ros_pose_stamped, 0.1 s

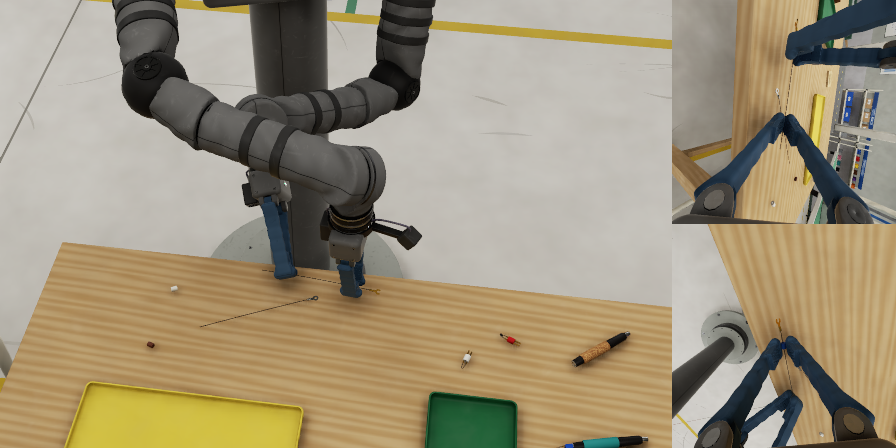R 606 32 39, 1 2 -100, 93 -37 0, 7. L 561 -71 34, 85 5 -53, 52 -22 82, 0. Camera 1490 -120 1253, -64 9 -77, 14 99 0
right_pose: {position: {x: 0.6058, y: 0.0318, z: 0.0386}, orientation: {x: -0.829, y: -0.559, z: -0.010, w: 0.005}}
right_gripper: {position: 0.0071}
left_pose: {position: {x: 0.5613, y: -0.0711, z: 0.0345}, orientation: {x: 0.674, y: 0.556, z: 0.394, w: 0.285}}
left_gripper: {position: 0.0000}

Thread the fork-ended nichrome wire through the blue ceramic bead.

right_pose: {position: {x: 0.6059, y: 0.0319, z: 0.0386}, orientation: {x: -0.829, y: -0.559, z: -0.010, w: 0.005}}
right_gripper: {position: 0.0079}
left_pose: {position: {x: 0.5584, y: -0.0772, z: 0.0346}, orientation: {x: 0.675, y: 0.556, z: 0.394, w: 0.285}}
